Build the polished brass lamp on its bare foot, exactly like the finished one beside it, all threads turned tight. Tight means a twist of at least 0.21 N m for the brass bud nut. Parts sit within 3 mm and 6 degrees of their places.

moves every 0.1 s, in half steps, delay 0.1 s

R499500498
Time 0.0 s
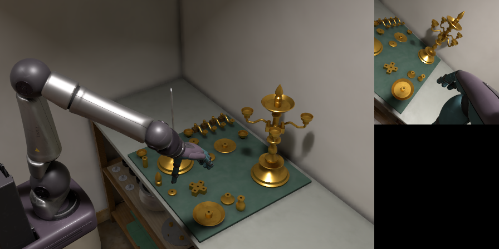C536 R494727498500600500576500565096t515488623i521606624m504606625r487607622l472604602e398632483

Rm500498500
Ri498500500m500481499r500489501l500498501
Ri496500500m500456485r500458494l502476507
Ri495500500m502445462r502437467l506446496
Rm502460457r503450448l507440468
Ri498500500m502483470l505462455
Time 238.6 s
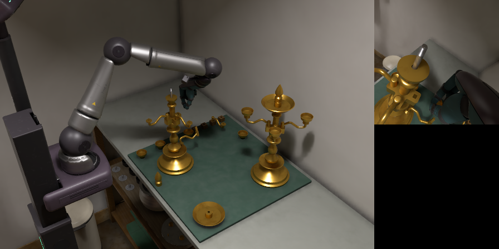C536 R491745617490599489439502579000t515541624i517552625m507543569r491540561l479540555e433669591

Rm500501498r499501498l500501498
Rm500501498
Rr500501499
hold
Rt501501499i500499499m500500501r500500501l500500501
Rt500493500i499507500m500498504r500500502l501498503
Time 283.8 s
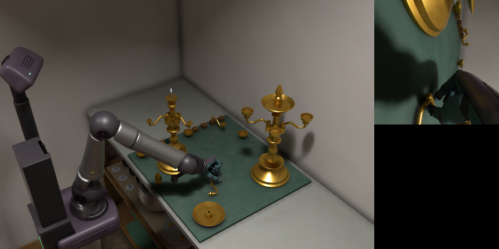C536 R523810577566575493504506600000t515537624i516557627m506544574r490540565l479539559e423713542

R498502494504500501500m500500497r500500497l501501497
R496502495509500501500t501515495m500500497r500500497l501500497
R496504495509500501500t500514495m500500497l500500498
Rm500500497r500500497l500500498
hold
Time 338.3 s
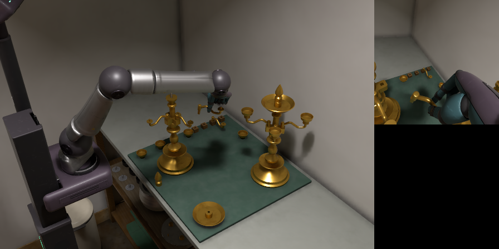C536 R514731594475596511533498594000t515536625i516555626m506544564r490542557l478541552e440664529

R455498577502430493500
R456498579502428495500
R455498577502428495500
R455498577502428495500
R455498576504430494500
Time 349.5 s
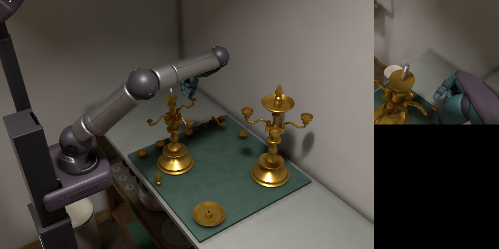C536 R493732619482598492434494575009t515529625i515564625m507543574r490540566l478539560e458676546

R501506497496506508500e503502514
R504508499494510508500e499498522
R506510498493512509500e496494529
R508510499491516512500e496494536
R512510498489518512500e493494541
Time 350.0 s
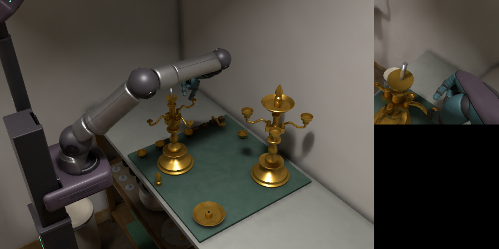C536 R494734619477597491438493578009t515529625i515564625m507543574r490540566l478539560e458676548

R516508497489520512500e493492545
R518502498489522512500e490492548
R520496497491524512500e487490552
R525488498491526510500e483492555
R527482499491528505500e482490555
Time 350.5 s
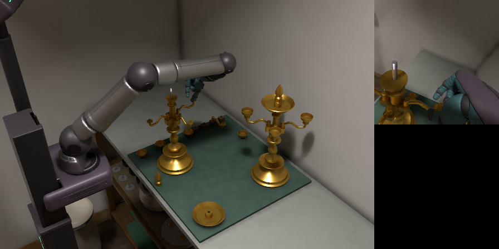C536 R496735619467594488450494586009t515529625i515564625m507543574r490540566l478539560e457675557

R530472500492528503500e478490557
R528464501496528499500e475490556
R529454503497526497500e473490556
R527446503500524494500e473490554
R525436506501522491500e471492551
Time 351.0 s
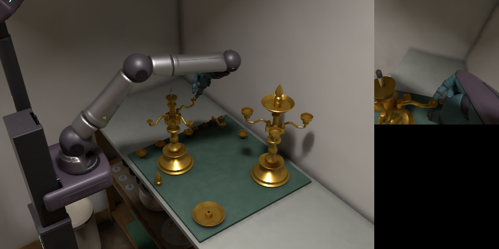C536 R502730619463592490467497594009t515529625i515564625m507543574r490540566l478539560e452672568

R522432507500522489500e471492549
R518426508502520487500e469492545
R512424511504516486500e469492543
R506422511503514484500e469492539
R502426512505510485500e472494535
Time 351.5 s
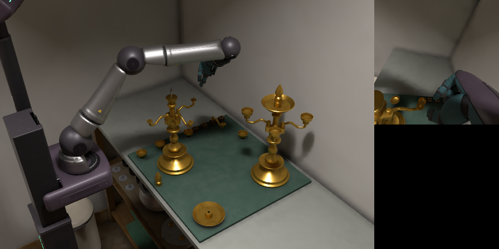C536 R507717621469595496481498598009t515529625i515564625m507543574r490540566l478539560e446670577

R500430511504508486500e475496530
R497436510504506488500e480498526
R494444508504506488500e483496523
R494452506503504490500e485498516
R494462506504504492500e488498513
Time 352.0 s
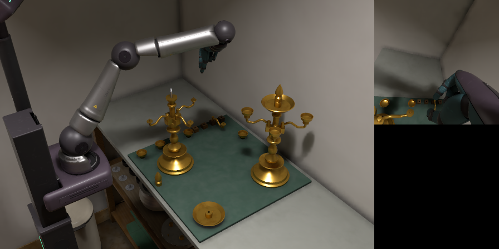C536 R508703624478597500487497599009t515529625i515564625m507543574r490540566l478539560e441669583

R495474504502502495500
hold
hold
hold
hold
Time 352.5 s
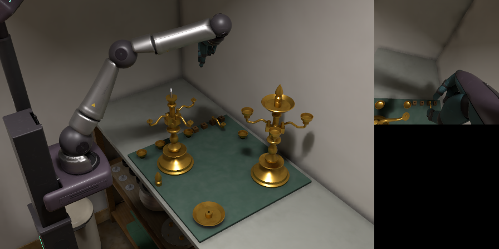C536 R507699625481598502488496599009t515529625i515564625m507543574r490540566l478539560e439668584

hold
hold
R499498496
hold
hold
R499500496
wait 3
R501518504499504498500t500499500i500501500
R507540513499508498500
R511574526499514498500
R517602536500520500500
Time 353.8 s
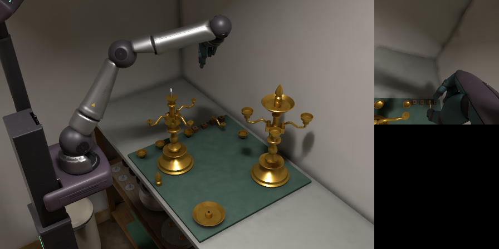C536 R508701626482598502490496599010t515529625i515564625m507543574r490540566l478539560e438668585

R522626543498526501500e488518543
R526638548497532499500e490524548
R527646552497538499500e489528553
R528648556499544498500e491530552
R533648556497550499500e492534554
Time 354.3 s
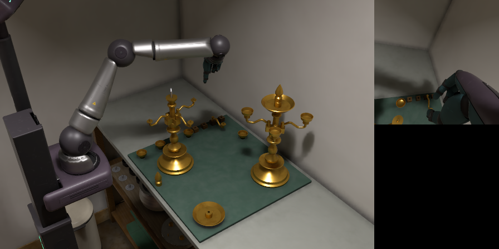C536 R512724635482598504507497600010t515528625i515565625m507543574r490540566l478539560e436671593

R535646557497556499500e493540558
R539644561497560499500e494548561
R541640566499564498500e493556564
R543636572499568498500e493568568
R546632577499572498500
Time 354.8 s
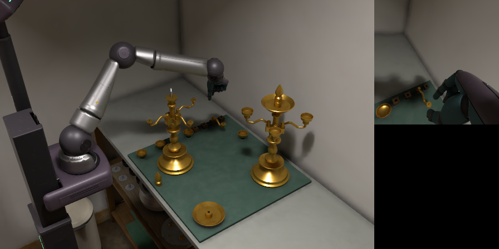C536 R520753647484598509543499590011t515528625i515565625m507543574r490540566l478539560e435680604

R545630578499572498500
R542626576499566498500
R532620567499554498500
R523612553501540497500e500596553
R513596536501526497500e503578537
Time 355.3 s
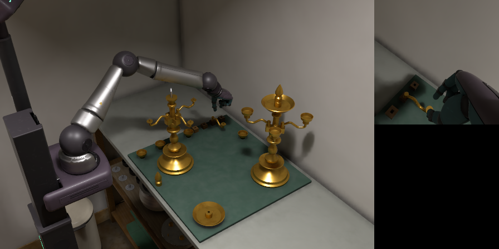C536 R528779662489598513578501563011t515528625i515565625m507543574r490540566l478539560e434696617

R504576522
R500546511
hold
hold
hold
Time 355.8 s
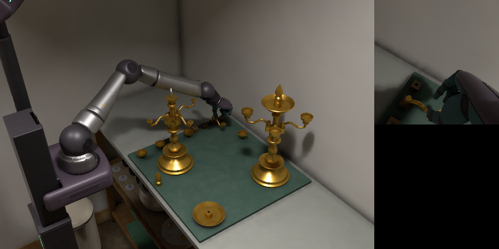C536 R530793667491599515585500553011t515528625i515565625m507543574r490540566l478539560e435706622

hold
R496514499
R494528502
R493540505
R495540504
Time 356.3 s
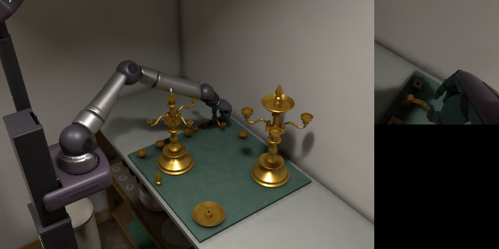C536 R529796668491599515585500553011t515528625i515565625m507543574r490540566l478539560e435707622

R494536502501502502500
R496528501
R497518499
R497508499500500500500
hold
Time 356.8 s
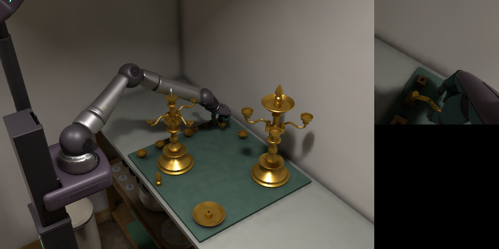C536 R529803669491598515585500553011t515528625i515565625m507543574r490540566l478539560e437711622

hold
hold
R499498498t500507500i500495500
hold
Rt500507500i500495500
Rt500506499i501494500
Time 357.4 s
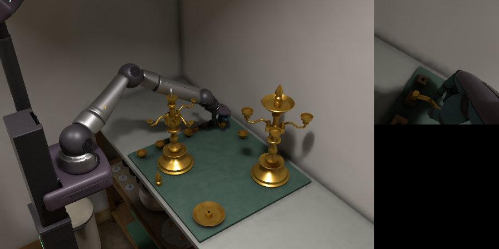C536 R529803669491599514585500553003t515534625i515561626m507543574r490540566l478539560e436711623

Rt500502499i501495500
Ri501494500
Rt500504499i500497499
Rt501510497i501494497m500500498r500501498l501501498
Ri501494497m500500497r500500497
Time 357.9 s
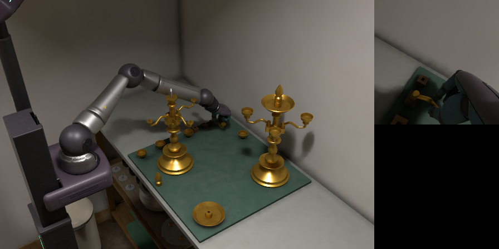C536 R529803669491599514585500553000t515536625i516556626m507543574r490540566l478539559e436711623

Ri501493498m500500497r500500497l501500497
Ri501492498m500500497r500500497l500500498
Rm500500497r500500497l500500498
Rm500500497r500500497l500500498
hold
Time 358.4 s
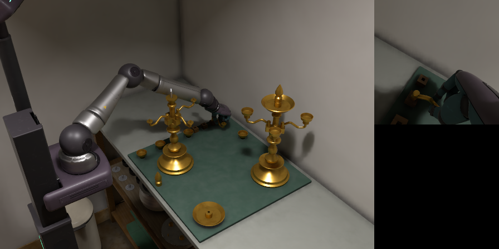C536 R529803669491599514585500553000t515537624i516556626m507543569r490540561l479540556e436711623

Rm500500497r500501498l500501498
hold
hold
R501496496m500501498r500501499l500501499
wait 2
Rt500504499i500496499
Rt499500500i500499500m500499501
R501496497t500498500i500502500
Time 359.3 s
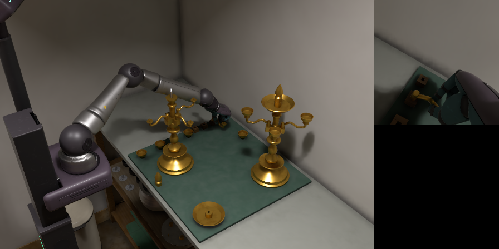C536 R529803669491598514585500553000t515537624i516557626m507545564r490542558l478541553e437711622

Rt500496500i500504500
Rt500495499i499506499m500500502r500500502l500499502
Rt500495500m500501504r500500503l500498504
Rt500498500m500500504r500500504l500500503
Ri500501500m499501504r499500503l500500503
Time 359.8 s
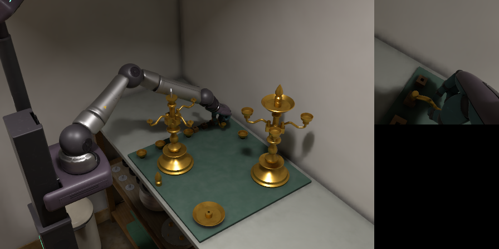C536 R529803669491599514585500553007t515531624i515562625m507544567r490542560l478540555e437711622

Rt500501500m499500502
Ri500499500m500500502r500500502
Rm500500502r500500502l501500501
Rm500500502
R499496496m500500502
Rr500499501l500499501
Rm500500501
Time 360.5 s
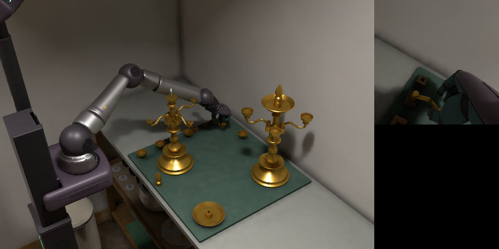C536 R529803669491599514585500553007t515531624i515562625m506544573r490542564l479540558e437711622

R499498498m500500501r500499501
hold
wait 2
Rt500504500i500496500
hold
R499500496t500504500i501495500
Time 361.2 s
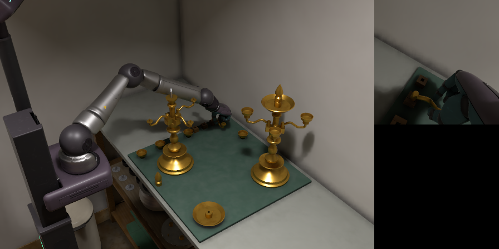C536 R529803669491599514585500553004t515533624i515560625m506544574r490540566l478539559e437711622

Rt500504500i501495500
Rt500499500i501495500
Rt500499500
Rt500505498i500496498m500500499
Rt501510497i501494497m500500497r500500497l501500498
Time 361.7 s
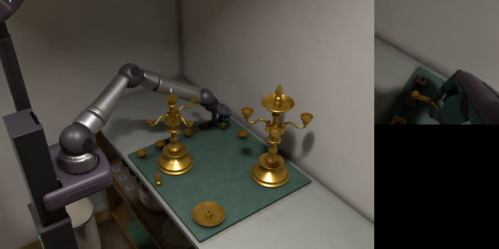C536 R529803669491599514585500553001t515534625i516555626m506544574r490540566l478539559e437711622

hold
Rm500500497r500500497l501501497
Rm500500497r500500497
Rt501507498m500500497l500500498
Rm500500497r500500497l500500498
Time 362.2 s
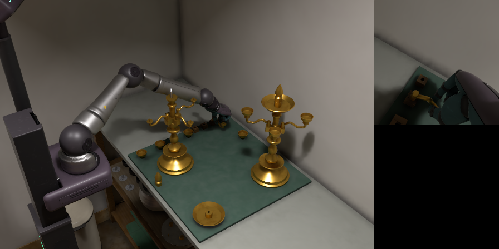C536 R529803669491599514585500553000t515536624i517556625m507544569r490540561l479540556e437711622

hold
Rt500507498m500500497r500501498l500501498
hold
hold
R499490498m500500499r500501499l500501499
R501482497
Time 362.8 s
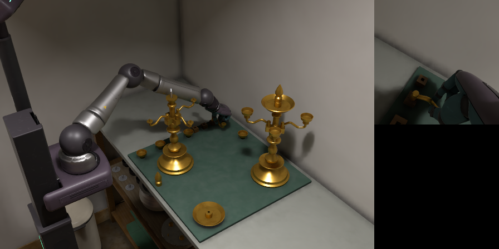C536 R529803669491599514585500553000t515536624i517556625m507544565r490541559l478541553e437711622

R501474497e492496503
R501472496
R499470496
R499468498
R496458501
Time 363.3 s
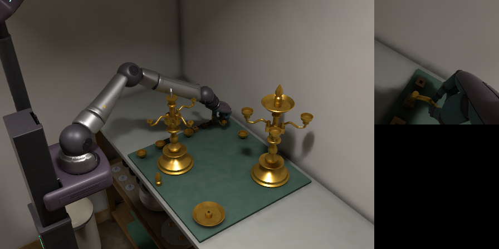C536 R529799669491599514585500553000t515536624i517556625m507544565r490542558l478542552e435710623

R493448505
R492444507
R492446507
R493462505
Rt502507498r500501499
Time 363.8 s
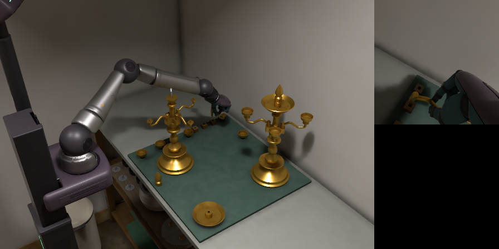C536 R528790670491599514585500553000t515536624i517556625m507544565r490542558l478542552e433705622

hold
hold
hold
hold
R499490496e499498503
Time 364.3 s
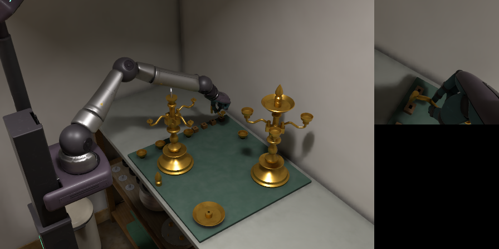C536 R528788671491599514585500553000t515536624i517556625m507544565r490543557l478542552e432704622

R499476496e499486503
R499458496e499468503
R499442498e500452500
R499430498e500442500
R499428498e500440500
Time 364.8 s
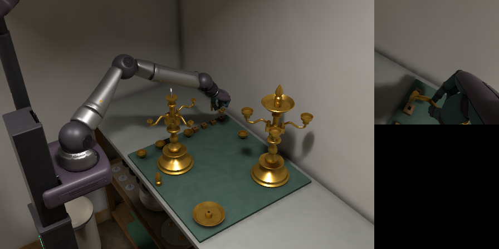C536 R528783671491598514585500553000t515536624i517556625m507544565r490543557l478542552e432700623

R499434496e500442500
R499440496e502444499
R499444496e502446499
R501442496e502446499
R499440496e503446501
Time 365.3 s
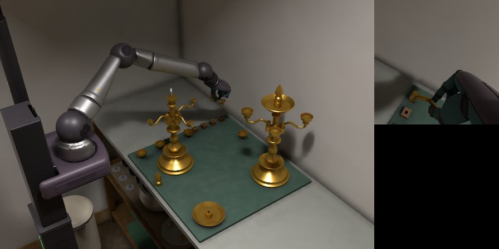C536 R528770671491599514585500553000t515536624i517556625m507544565r490543557l478542552e431688622

R499440496e503446501
R499444498e503448501
R499454498e505452502
R499470498
R499484496
